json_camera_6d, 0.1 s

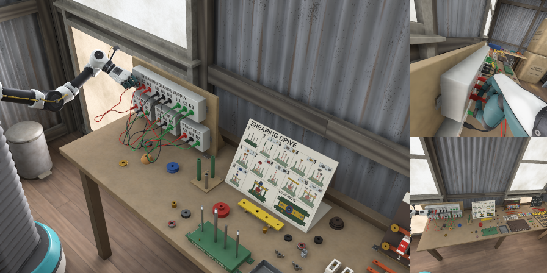R -341 -244 2100, 48 61 63, 68 19 -71, 0, tips 16 37 106, 18 58 108, 7 45 63, -10 43 56, -22 42 51. Base. Camera 1271, 0 -81 -59
{"arm": {"position": [-0.341, -0.244, 2.100], "rotation": [0.556, -0.767, 0.320, 0.676, 0.194, -0.710], "gripper": 0.000, "thumb": [0.016, 0.037, 0.106], "index": [0.018, 0.058, 0.108], "middle": [0.007, 0.045, 0.063], "ring": [-0.010, 0.043, 0.056], "little": [-0.022, 0.042, 0.051]}, "base": [0.000, 0.000, 0.000]}

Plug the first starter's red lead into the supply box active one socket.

{"arm": {"position": [-0.342, -0.245, 2.101], "rotation": [0.555, -0.766, 0.325, 0.679, 0.193, -0.708], "gripper": 0.000, "thumb": [0.017, 0.044, 0.102], "index": [0.020, 0.049, 0.104], "middle": [0.007, 0.045, 0.063], "ring": [-0.010, 0.043, 0.056], "little": [-0.021, 0.042, 0.051]}, "base": [0.000, 0.000, 0.000]}
